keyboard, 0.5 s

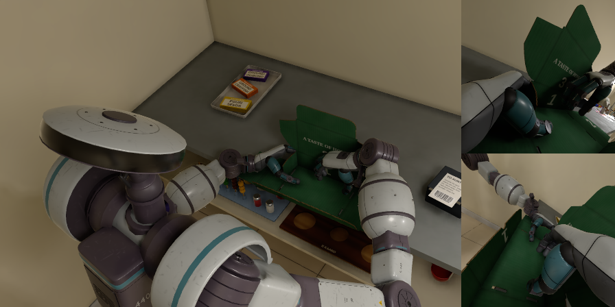R 141 1295 1099, -10 99 11, -73 -14 67, 74, tips 21 11 153, 30 105 155, 6 105 154. L 45 1337 1197, 76 37 -53, -63 27 -73, 69, tips 32 -18 153, 30 -108 155, 6 -108 154. Base. Camera 2215, -11 71 70, 99 15 0

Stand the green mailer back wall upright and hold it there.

R> d91 r20 s63 i13 e13 j14 L> z13 thumb 0 1 0 index 0 -2 0
